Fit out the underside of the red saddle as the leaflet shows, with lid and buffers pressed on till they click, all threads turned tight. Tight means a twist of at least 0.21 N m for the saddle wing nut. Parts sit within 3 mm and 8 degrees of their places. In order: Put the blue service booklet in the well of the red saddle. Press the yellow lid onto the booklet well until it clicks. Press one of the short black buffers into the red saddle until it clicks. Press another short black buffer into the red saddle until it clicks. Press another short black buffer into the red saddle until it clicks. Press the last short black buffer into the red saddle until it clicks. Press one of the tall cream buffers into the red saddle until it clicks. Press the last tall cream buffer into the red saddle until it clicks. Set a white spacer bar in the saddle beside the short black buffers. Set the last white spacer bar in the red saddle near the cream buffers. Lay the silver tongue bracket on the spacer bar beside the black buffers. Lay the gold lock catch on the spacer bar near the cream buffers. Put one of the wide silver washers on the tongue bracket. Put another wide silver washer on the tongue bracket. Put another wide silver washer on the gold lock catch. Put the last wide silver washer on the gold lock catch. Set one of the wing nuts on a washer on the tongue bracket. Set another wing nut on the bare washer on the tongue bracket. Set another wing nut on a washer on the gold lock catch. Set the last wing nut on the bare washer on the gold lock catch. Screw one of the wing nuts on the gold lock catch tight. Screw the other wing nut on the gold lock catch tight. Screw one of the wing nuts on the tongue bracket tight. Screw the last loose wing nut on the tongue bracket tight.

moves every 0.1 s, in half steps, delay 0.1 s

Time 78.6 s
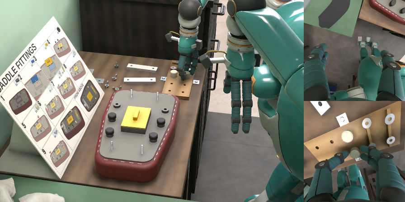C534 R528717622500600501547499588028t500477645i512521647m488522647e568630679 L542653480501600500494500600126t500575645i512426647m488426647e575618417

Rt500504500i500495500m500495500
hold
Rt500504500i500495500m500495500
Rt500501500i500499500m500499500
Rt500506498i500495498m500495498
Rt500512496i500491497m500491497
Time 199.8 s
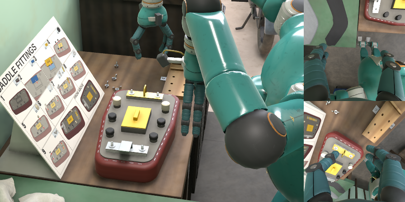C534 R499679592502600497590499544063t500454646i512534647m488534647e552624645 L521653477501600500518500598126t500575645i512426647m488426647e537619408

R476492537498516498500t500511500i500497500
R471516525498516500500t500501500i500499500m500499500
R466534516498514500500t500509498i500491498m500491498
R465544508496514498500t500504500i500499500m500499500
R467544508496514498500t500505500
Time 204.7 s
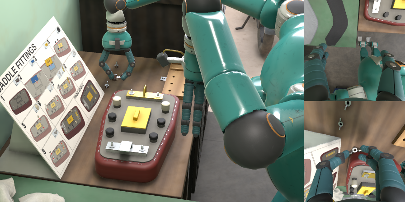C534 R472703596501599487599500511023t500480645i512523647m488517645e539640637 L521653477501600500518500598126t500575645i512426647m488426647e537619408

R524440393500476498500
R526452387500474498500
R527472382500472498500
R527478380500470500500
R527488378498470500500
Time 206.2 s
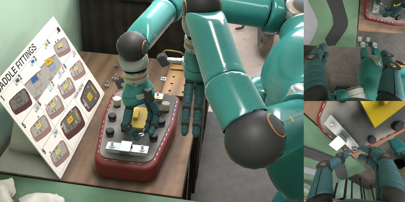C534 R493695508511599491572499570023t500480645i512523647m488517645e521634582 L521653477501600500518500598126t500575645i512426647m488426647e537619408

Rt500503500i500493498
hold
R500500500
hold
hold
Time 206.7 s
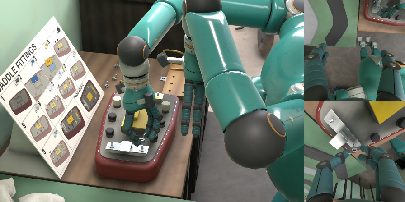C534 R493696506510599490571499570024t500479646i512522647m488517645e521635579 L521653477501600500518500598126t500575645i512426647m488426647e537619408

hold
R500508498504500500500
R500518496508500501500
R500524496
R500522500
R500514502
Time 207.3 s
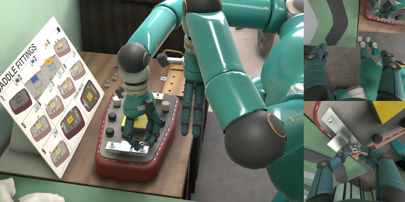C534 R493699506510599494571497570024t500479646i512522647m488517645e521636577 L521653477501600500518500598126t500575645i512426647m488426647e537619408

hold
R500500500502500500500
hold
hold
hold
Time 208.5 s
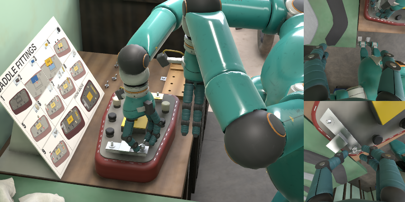C534 R493700506510599495571497570029t500476646i512525647m488520645e521637576 L521653477501600500518500598126t500575645i512426647m488426647e537619408

R494464533500504500500
R487458564500508500500m500504501
R482460593500514502500m500502500
R478470613502520502500t500500499
R477484621502522502500
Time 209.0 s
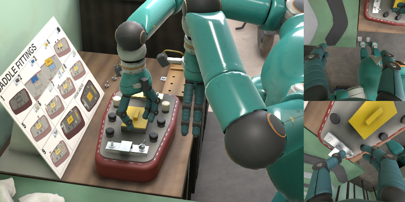C534 R490691522508599494577498564042t500470646i512529647m488528647e521632588 L521653477501600500518500598126t500575645i512426647m488426647e537619408

R475494623504524502500
R475498623504526504500
R475500623504526504500
R475502623504526504500e533492577
R475506621504528502500e534494569
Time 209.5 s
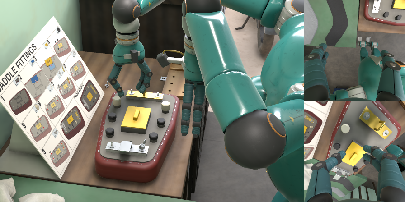C534 R483689556504600495590498544042t500470645i512529647m488528646e527630614 L521653477501600500518500598126t500575645i512426647m488426647e537619408

R475510619504528502500
R475522619504526504500
R477534617504526504500
R476550611504524502500
R477562605504520502500
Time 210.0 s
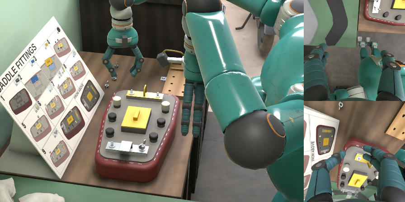C534 R477694585501600498597499523042t500470645i512529647m488528646e536631631 L521653477501600500518500598126t500575645i512426647m488426647e537619408

R480566595504516502500
R483562580504514502500
R490552553
R495542525502504500500
R497522508
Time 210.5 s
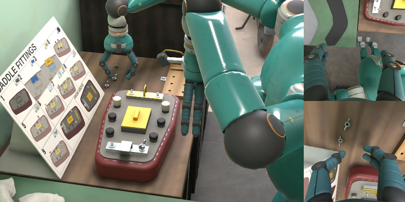C534 R472711608500600501600500509042t500470645i512529647m488528646e540640638 L521653477501600500518500598126t500575645i512426647m488426647e537619408

hold
R500500500
hold
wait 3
R500510498
R500522498
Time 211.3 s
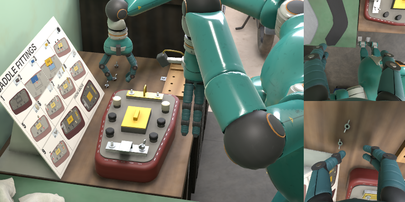C534 R472713609500600501600500508042t500470645i512529647m488528646e539641638 L521653477501600500518500598126t500575645i512426647m488426647e537619408

R500528500
R500528500
R498526500e498506496
R496524500
R486514500
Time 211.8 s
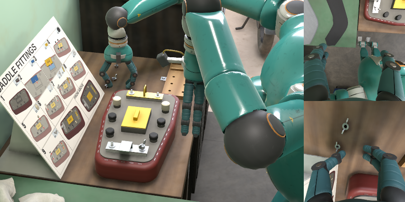C534 R472720609500600501600499508042t500470645i512529647m488528646e538644637 L521653477501600500518500598126t500575645i512426647m488426647e537619408

R478508500
R474500505
R475500507
R477500513498500502500
R481500514
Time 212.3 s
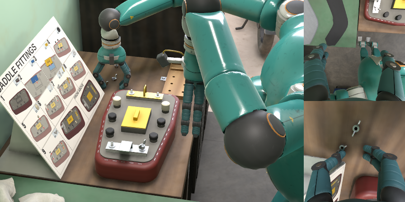C534 R466722609501600501600499508042t500470645i512529647m488529646e535646633 L521653477501600500518500598126t500575645i512426647m488426647e537619408

R489500511
hold
hold
hold
R494480501502506500500
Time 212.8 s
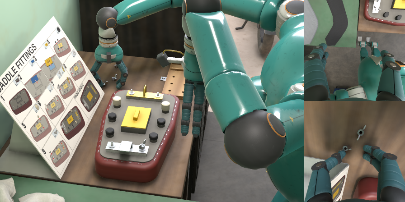C534 R464722611500600500600500508042t500470645i512529647m488528646e534647632 L521653477501600500518500598126t500575645i512426647m488426647e537619408

R488460501502514500500i500500499
R478460502500520500500
R474474505500520500500
R482488504502512498500
R492496501
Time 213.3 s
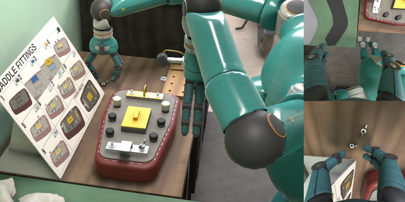C534 R459714612500600501600500494042t500470645i512529646m488529646e532645629 L521653477501600500518500598126t500575645i512426647m488426647e537619408

R498500500500502500500
hold
hold
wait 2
R498518502
R494536503500502500500
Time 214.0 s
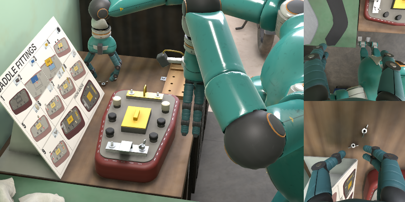C534 R459714612501600501600499493042t500470645i512529646m488529646e531645627 L521653477501600500518500598126t500575645i512426647m488426647e537619408

R494540501
R496532500
R500518500
hold
Ri500500501
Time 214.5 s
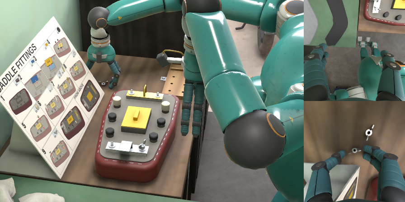C534 R458722612501600501600499492042t500470645i512529646m488528646e530649625 L521653477501600500518500598126t500575645i512426647m488426647e537619408

Rm500501501
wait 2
R500498500t500508500i500492500m500493500
R500496500500502502500t500511500i500488500m500489500
R500494500t500511500
Rt500503499i500497499m500497499
Rt500502499i500497498m500499499
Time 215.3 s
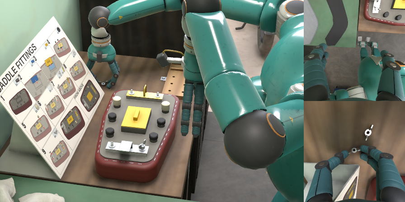C534 R458721612500600501600500491026t500478646i512521647m488520647e530649626 L521653477501600500518500598126t500575645i512426647m488426647e537619408

Rt500505498i500494498m500497499
Rt500505499
hold
R500496500
R507476493500504500500
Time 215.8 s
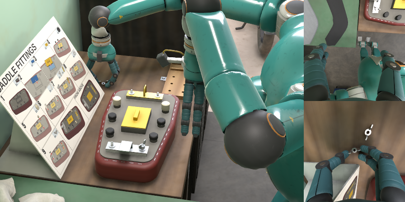C534 R458721612500600501600500491024t500479645i512522647m488517646e530649626 L521653477501600500518500598126t500575645i512426647m488426647e537619408

R518452480500508500500
R538434458498520498500
R555428438498534498500
R560426423500546500500
R555428411500554498500e512442499
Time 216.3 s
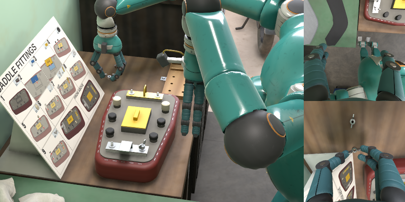C534 R465708604500600501597500476023t500479645i512522647m488516645e535639631 L521653477501600500518500598126t500575645i512426647m488426647e537619408

R539436399498560498500
R526446388498564498500
R513462380500566498500
R502476375500566498500
R496490374498564500500
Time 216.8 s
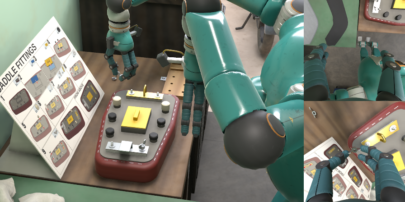C534 R475693580500600501574501433023t500479645i512522647m488516645e533627624 L521653477501600500518500598126t500575645i512426647m488426647e537619408

R494498372498562500500
R494506372498558500500
R492508372498550500500
R490510372500536500500
R490510374500524500500
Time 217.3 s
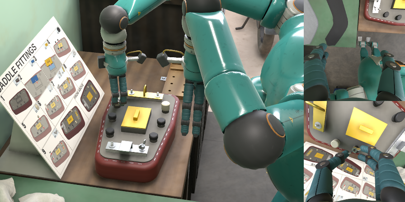C534 R474692542500600501523501403023t500479645i512522647m488516645e524627597 L521653477501600500518500598126t500575645i512426647m488426647e537619408

R491512382498512500500
R490512394
R493514422500500502500
R495514452500500502500
R496510480
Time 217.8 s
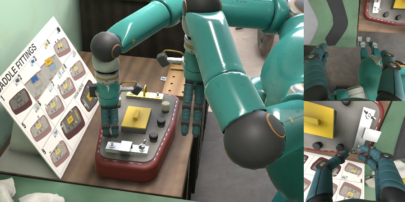C534 R472695514501600501512500401023t500479645i512522647m488516645e523633567 L521653477501600500518500598126t500575645i512426647m488426647e537619408

hold
hold
hold
hold
hold
hold
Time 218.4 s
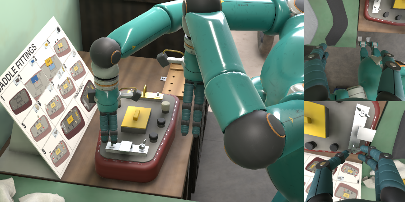C534 R471697510500600501512501401023t500479645i512522647m488516645e524635563 L521653477501600500518500598126t500575645i512426647m488426647e537619408

R500508500500500498500
R500518502
R502524502500500498500
R500520500
R500512500
R500504500
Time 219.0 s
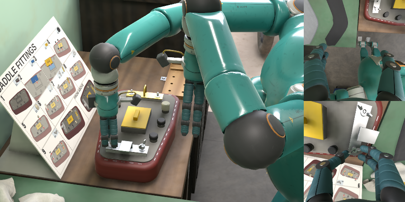C534 R471701511501600500512500401023t500479645i512522647m488516645e523637563 L521653477501600500518500598126t500575645i512426647m488426647e537619408

R500502500
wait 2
R500500500t500503500i500495499
Rt500501500i500498500
R500498500t500499500i500501500m500501500
Rt500498500i500502500m500503500
R500498500t500496500i500503500m500504500
R500494502t500495500i500504500m500505500
R500478514t500494500i500506500m500510501
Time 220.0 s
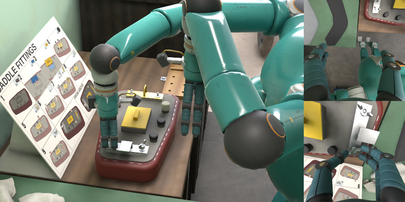C534 R471701511501600500512500401027t500477646i512524647m488518645e523637563 L521653477501600500518500598126t500575645i512426647m488426647e537619408

R498462534500502500500t500495500m500509501
R496456569500506500500m500507501
R495458599500508500500
R495470617500508500500i500500499m500502500
R495484623500508500500e508472610
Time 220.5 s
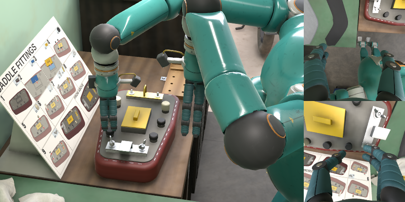C534 R470692524501600501508500400041t500470646i512530647m488528646e522630578 L521653477501600500518500598126t500575645i512426647m488426647e537619408

R496496627500510500500e514480607
R494498627500512500500
R494504627500512498500
R494498627500512500500
R496500627502514500500
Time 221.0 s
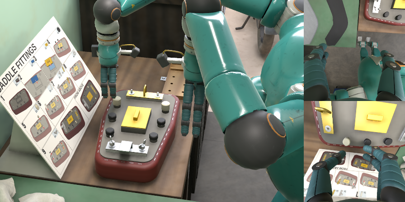C534 R469690555500600500500500400042t500470646i512529646m488529646e526625606 L521653477501600500518500598126t500575645i512426647m488426647e537619408

R496500627502514500500
R494500627502514500500
R494502627500514500500
R494508627500512500500
R494514625502512500500
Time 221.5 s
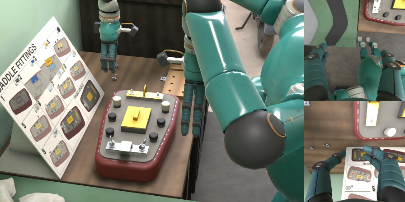C534 R467690593500600500486500401042t500470646i512529646m488529646e534626626 L521653477501600500518500598126t500575645i512426647m488426647e537619408

R495528621502512500500
R495540619500512500500
R495554615500512500500
R494562609502510502500
R495566597502508502500
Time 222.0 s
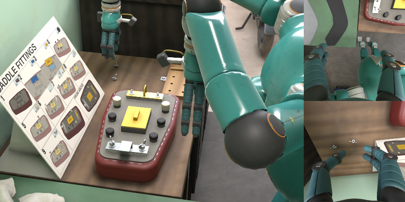C534 R466699626501600500475500403042t500470646i512529646m488529646e540633636 L521653477501600500518500598126t500575645i512426647m488426647e537619408

R497562585502506502500
R497548563502504500500
R498530540
R498514518500502502500
hold
